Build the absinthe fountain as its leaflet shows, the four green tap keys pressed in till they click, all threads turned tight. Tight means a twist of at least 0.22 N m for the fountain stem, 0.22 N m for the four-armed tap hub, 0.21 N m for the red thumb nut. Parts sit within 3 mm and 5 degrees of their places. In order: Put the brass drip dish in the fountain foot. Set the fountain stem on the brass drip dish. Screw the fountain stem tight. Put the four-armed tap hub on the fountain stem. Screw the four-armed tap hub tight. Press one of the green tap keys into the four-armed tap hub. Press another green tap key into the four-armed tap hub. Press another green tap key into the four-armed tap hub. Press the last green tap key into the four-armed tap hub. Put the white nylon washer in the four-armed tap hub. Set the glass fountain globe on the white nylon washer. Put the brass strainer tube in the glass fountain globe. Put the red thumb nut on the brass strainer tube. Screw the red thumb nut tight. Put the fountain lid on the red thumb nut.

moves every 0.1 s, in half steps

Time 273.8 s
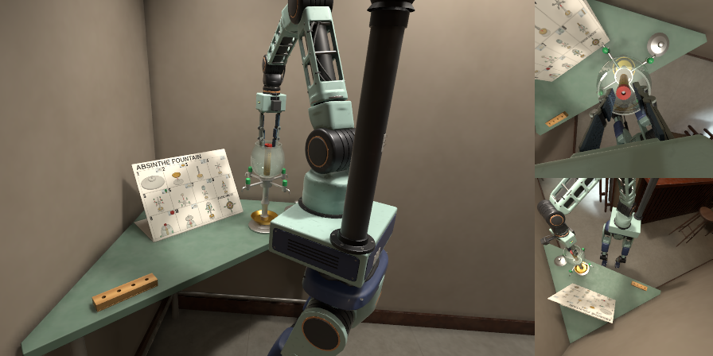C520 R506575545500600500586500552042e524467468

R500500500500398500500
R500500500500398500500
R500500500500398500500
R500500500500398500500
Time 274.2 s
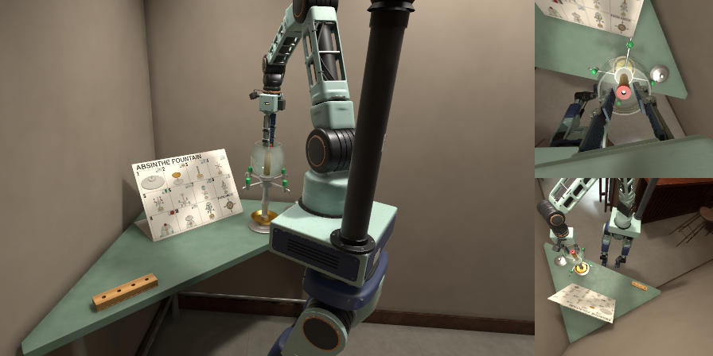C520 R506575545500600500535500594042e527467469

R500500500500396500500
R500500500502396500500
R500500500502396500500
R502500500500396498500
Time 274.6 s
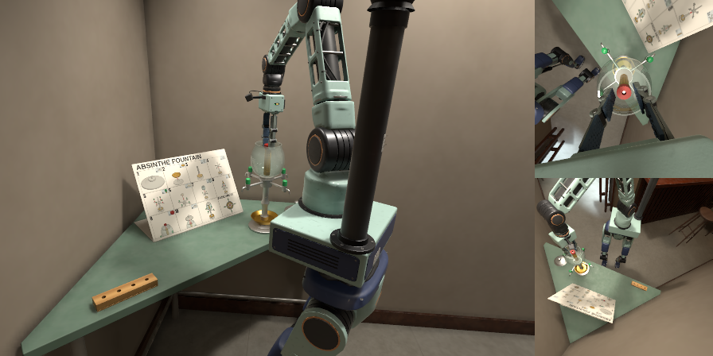C520 R506575545500600500451500587042e530467470

R500500500500396498500
R500500500500398500500
R500500500500418502500
R502500500500462500500
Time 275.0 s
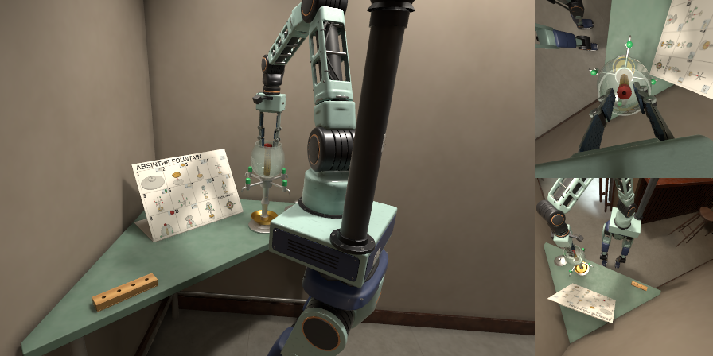C520 R506575545500600500407500538042e533467471

R500500500500490500500
hold
R500500500500502500460
R500500500500502500460
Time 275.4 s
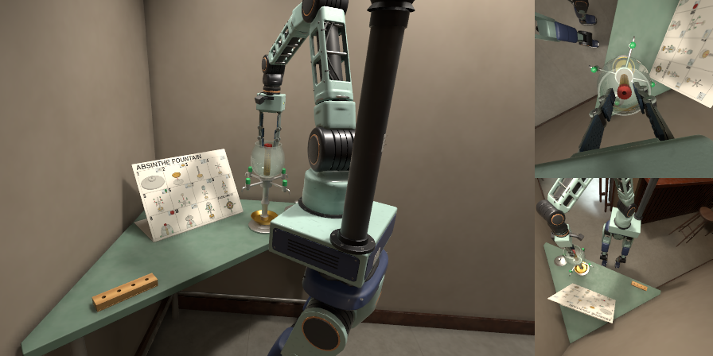C520 R506575545500600500404500529042e533467471

R500500500500500500460
hold
hold
hold
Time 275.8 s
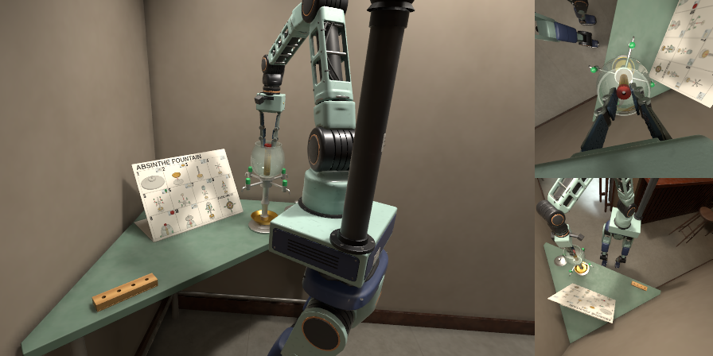C520 R506575545500600500404500529028e533467471

R502500500500524500500
R502500500500566500500
R502500500500594500500
R502500500500604500500
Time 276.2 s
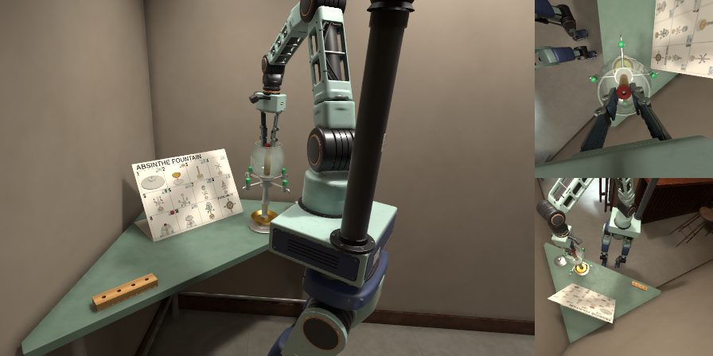C520 R506575545500600500424500565028e532467470

R502500500500606500500
R502500500500606500500
R502500500500606500500
R502500500500604500500
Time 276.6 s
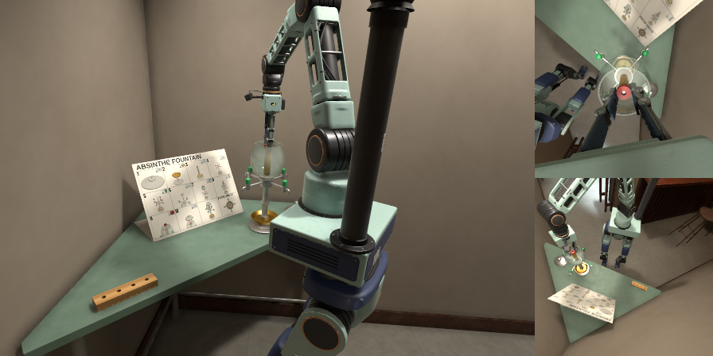C520 R506575545500600500492500600028e528467469

R502500500500606500500
R502500500500604500500
R502500500500606502500
R502500500500606502500
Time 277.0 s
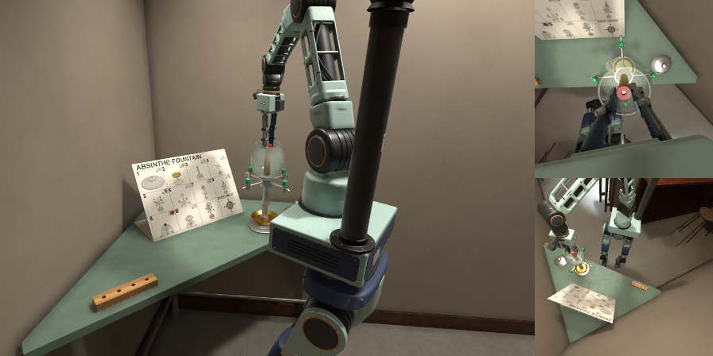C520 R506575545500600500558500581028e525467468

R502500500500606500500
R502500500500606500500
R502500500500604500500
R502500500500606502500
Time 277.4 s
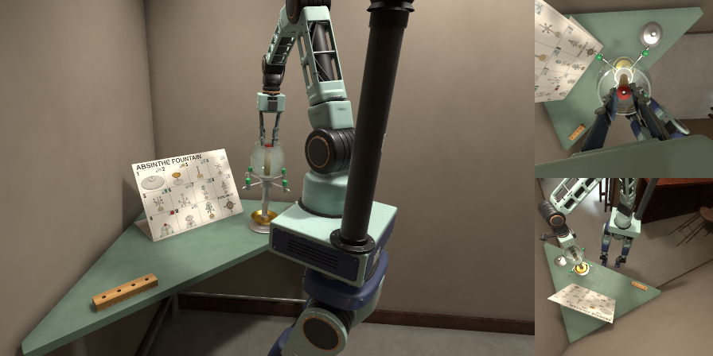C520 R506575545500600500600500506028e522467467

R502500500500604502500
R502500500498604502500
R502500500498604502500
R502500500500606502500
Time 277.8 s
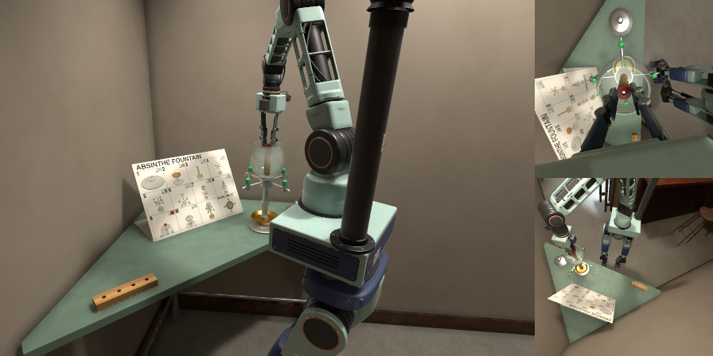C520 R506575545500600500581500441028e518468467

R502500500500606500500
R502500500500606500500
R502500500500604500500
R502500500500606500500
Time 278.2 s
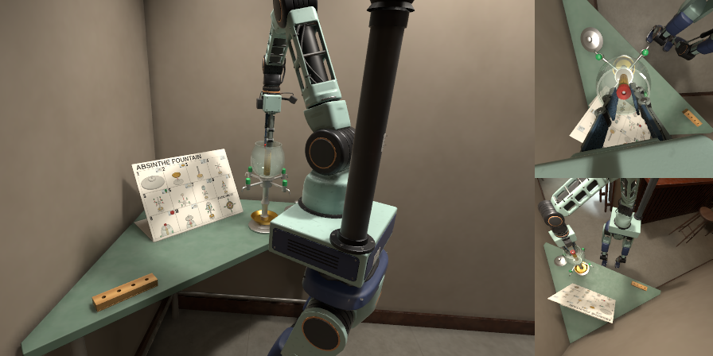C520 R506575545500600500505500400028e514469466

R502500500500604500500
R502500500500604500500
R500500500500582500500
R500500500500540500500
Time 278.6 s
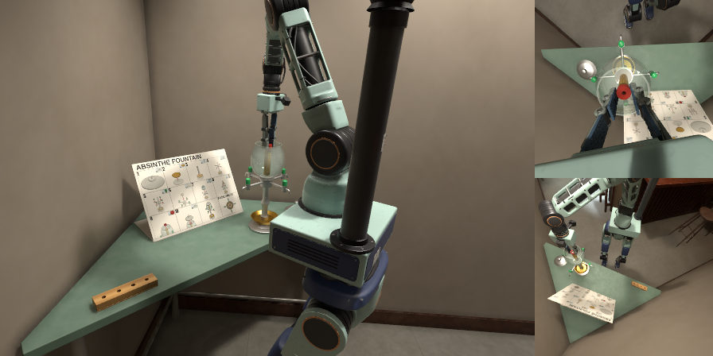C520 R506575545500600500437500422028e509470465

hold
hold
R502500500500500500514
hold
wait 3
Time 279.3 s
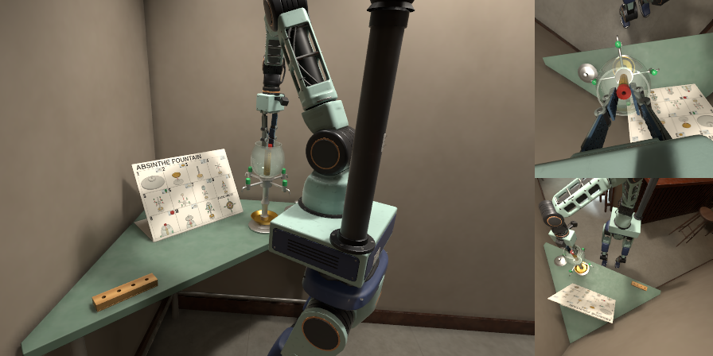C520 R506575545500600500434500425029e509471465

hold
hold
hold
R498500500500494500500
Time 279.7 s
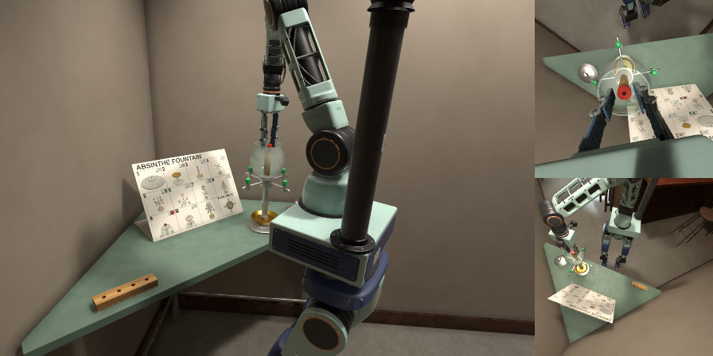C520 R506575545500600500434500425042e509471465

R498500500502456500500
R500500500502416500500
R502500500500398500500
R500500500500396500500
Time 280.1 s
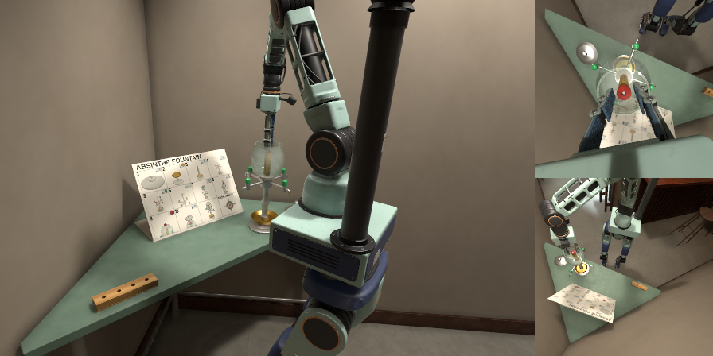C520 R506575545500600500489500401042e513469465

R500500500500396500500
R502500500500394500500
R500498500500394500500
R500500500500396500500
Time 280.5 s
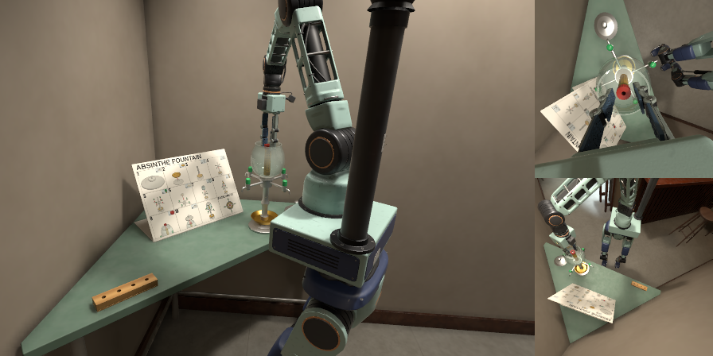C520 R506575545500600500564500423042e518468466

R500500500500396498500
R500500500500398500500
R500500500500398500500
R502500500500396500500
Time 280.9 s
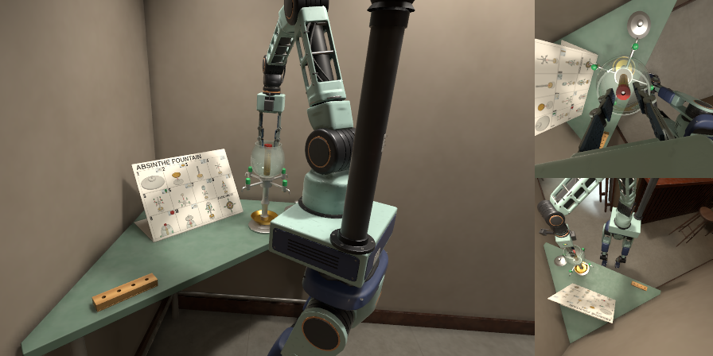C520 R506575545500600500599500490042e521468467

R500500500500394500500
R500500500500394500500
R500500500500396500500
R500500500500396500500
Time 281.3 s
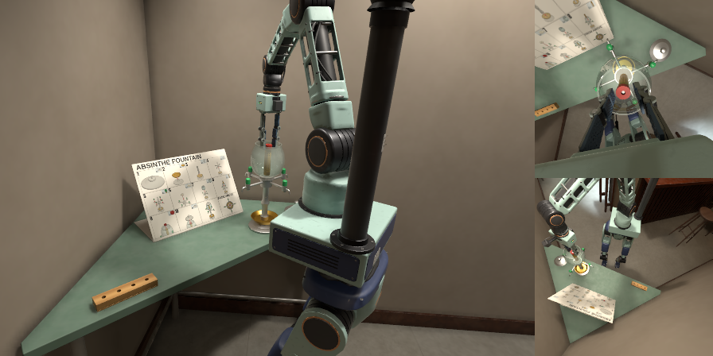C520 R506575545500600500577500564042e525467468

R500500500502396500500
R500500500502394500500
R500500500500396500500
R500500500500394500500
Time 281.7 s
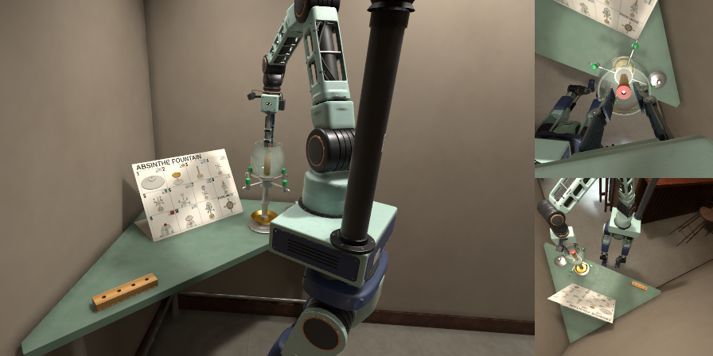C520 R506575545500600500509500600042e528467469

R500500500500394498500
R500500500500396500500
R500500500500396500500
R500500500500396500500
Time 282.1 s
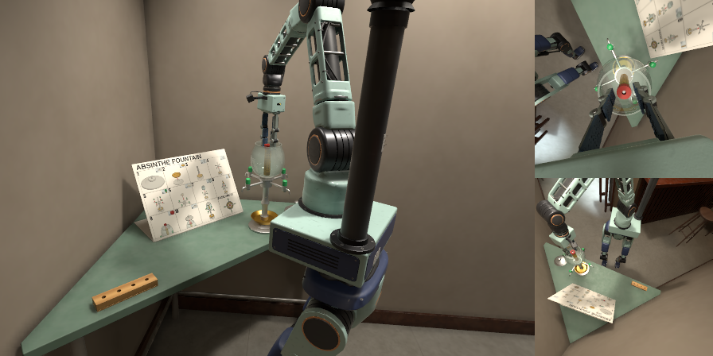C520 R506575545500600500435500576042e531467470

R500500500502396500500
R500500500502402500500
R500500500500440500500
R500500500500480500500
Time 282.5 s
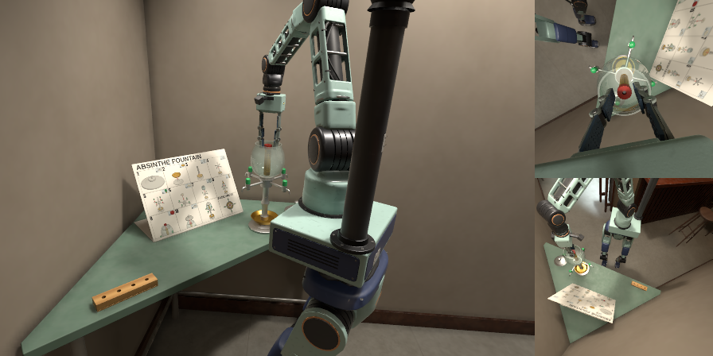C520 R506575545500600500405500531042e533467471

hold
R500500498500500500460
R500500500500500500460
R500500500500500500460
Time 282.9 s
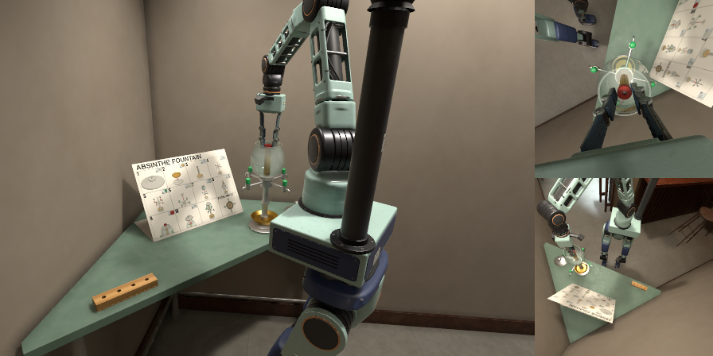C520 R506575545500600500404500529029e533467471

hold
hold
hold
R502500500500508500500
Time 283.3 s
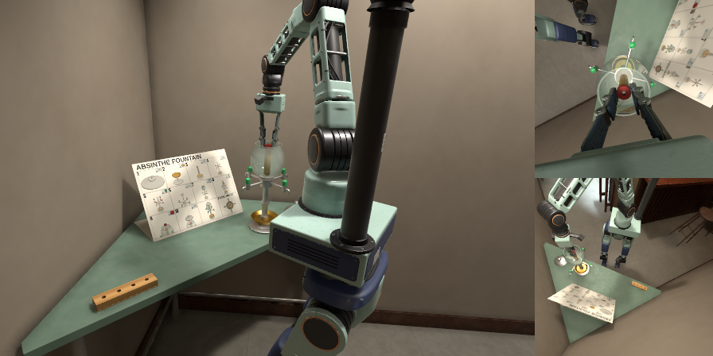C520 R506575545500600500405500530028e533467471

R502500500500544500500
R502500500498584500500
R502500500498604500500
R502500500500604500500
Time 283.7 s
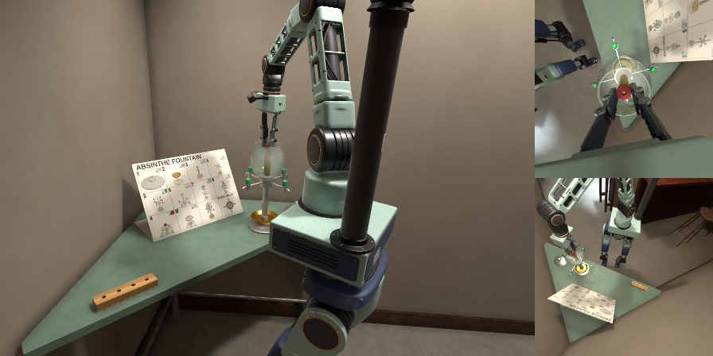C520 R506575545500600500439500579028e532467470

R502500500500604500500
R502500500500606500500
R502500500500606500500
R502500500500604500500
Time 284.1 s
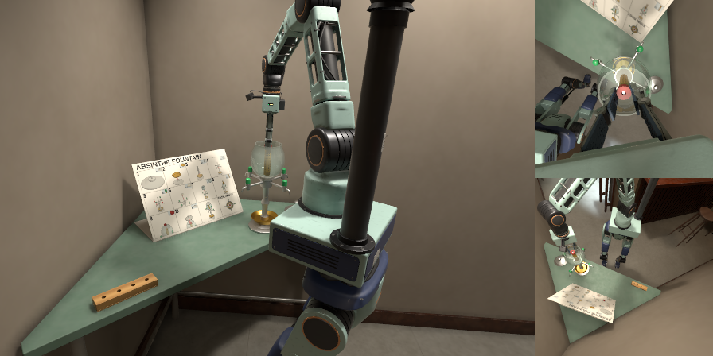C520 R506575545500600500514500599028e528467469

R502500500498604500500
R502500500498604500500
R502500500500604500500
R502500500500606500500
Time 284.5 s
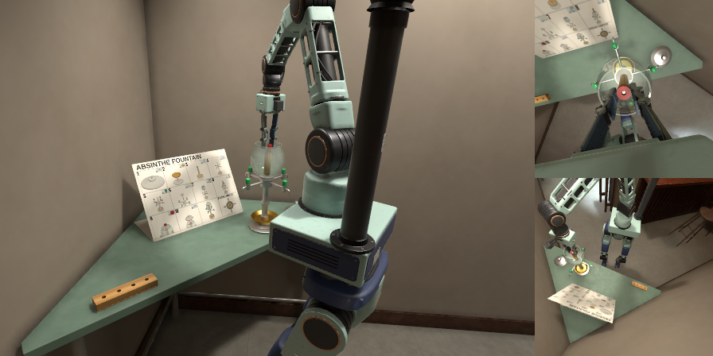C520 R506575545500600500579500561028e525467468

R502500500498606500500
R502500500498606500500
R502500500500606502500
R502500500500604502500
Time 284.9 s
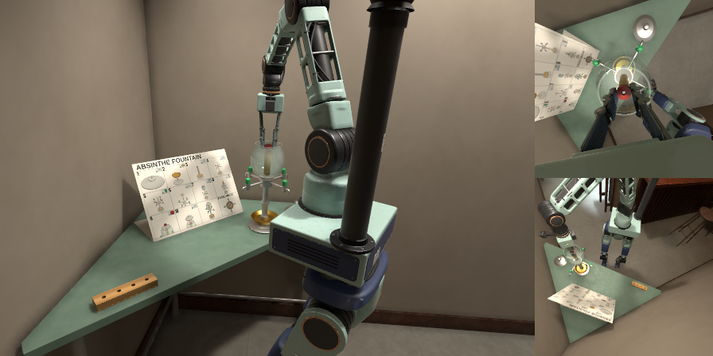C520 R506575545500600500599500485028e522467467

R502500500500602502500
R502500500500604500500
R502500500500606500500
R502500500500604500500
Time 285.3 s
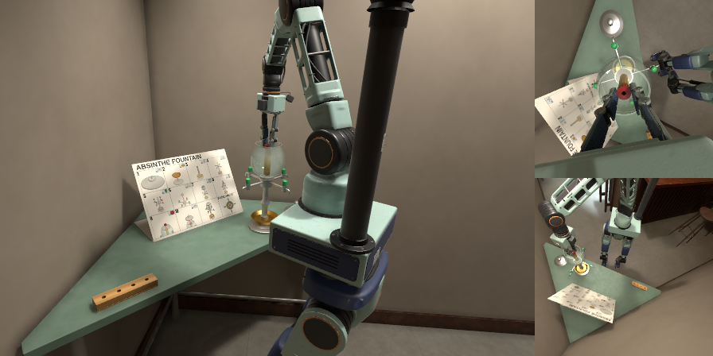C520 R506575545500600500559500420028e518468467

R502500500500604500500
R502500500500604500500
R500500500500606500500
R500500500500606500500
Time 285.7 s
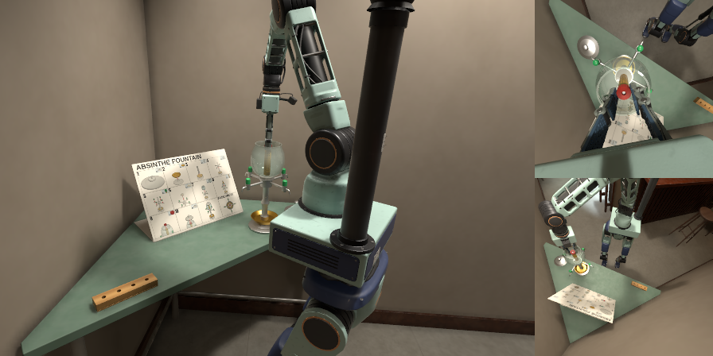C520 R506576545500600500485500401028e514469466

R500500500500606500500e470508491
R500500500500598500500
R500500500500560500500
hold
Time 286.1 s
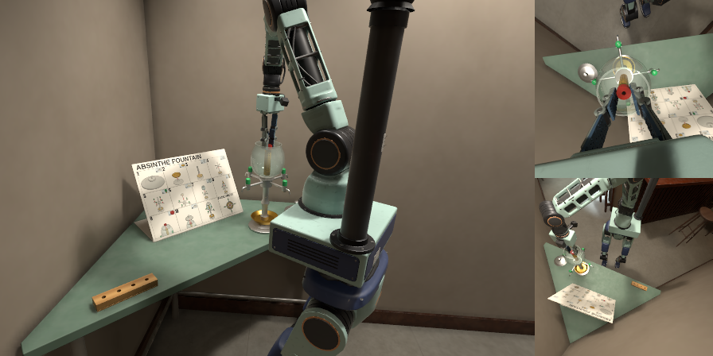C520 R506576545500600500434500425028e509471465

hold
R500500500500500500500
hold
R500500500500500500513
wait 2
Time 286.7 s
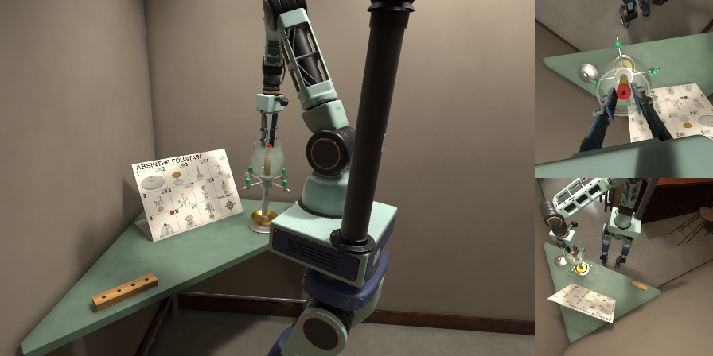C520 R506576545500600500434500425033e508471464

hold
R500500500500492500500
R500500500500456500500
R500500500500418500500
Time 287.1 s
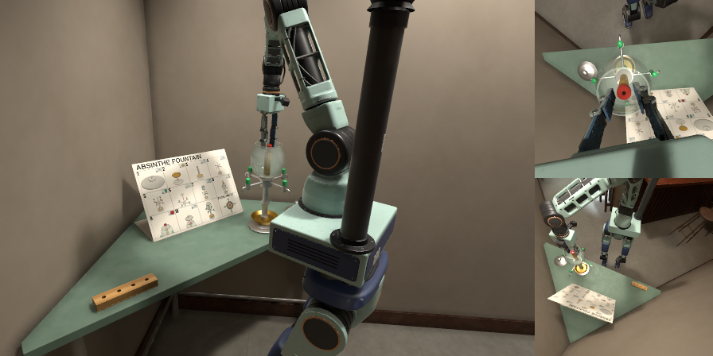C520 R506576545500600500444500417041e509470465

R502500500500398500500
R502500500500396500500
R500498500500396500500
R500500500500394500500
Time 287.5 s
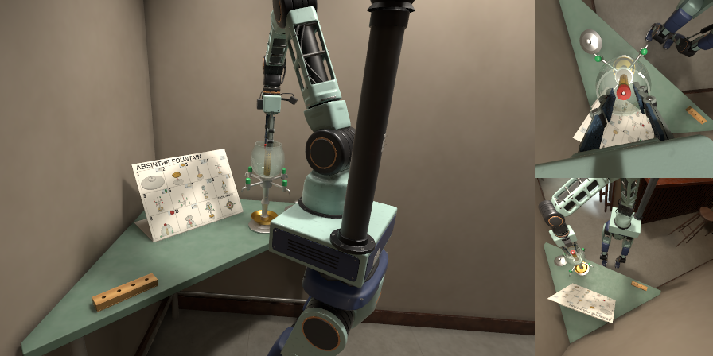C520 R506575545500600500519500402041e515469466

R500500500500396500500
R500500500500396500500
R500500500500394500500
R500500500500394500500
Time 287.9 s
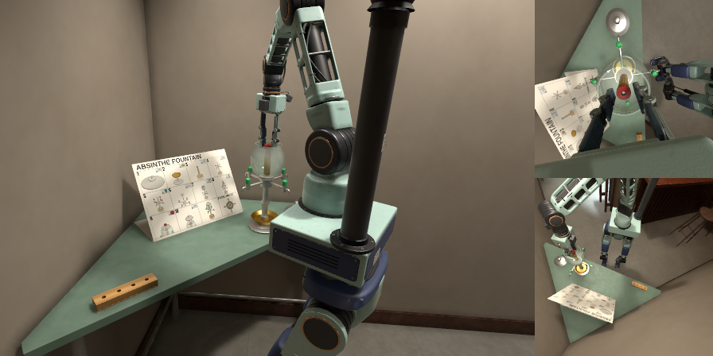C520 R506576545500600500583500444041e519468467

R500500500500396500500
R500500500500396500500
R500500500500396500500
R500500500500394500500
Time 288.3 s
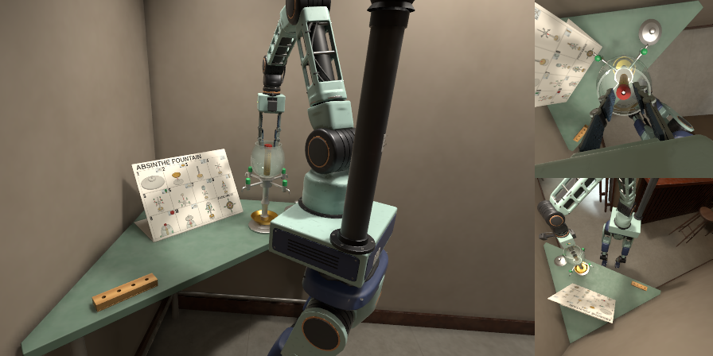C520 R506576545500600500598500520041e523467468

R500500500502396500500
R500500500502394500500
R500500500500396498500
R500500500500396498500
